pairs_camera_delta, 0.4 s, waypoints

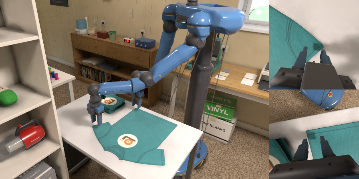R 12 110 1443, -2 88 47, 81 29 -51, 38. L -233 198 1267, -2 88 47, -81 -29 51, 42. Base. Camera 823, 2 -88 -47

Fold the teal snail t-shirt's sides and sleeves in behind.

R: position x=+1 y=+28 z=+17 | L: position x=+0 y=+29 z=+16
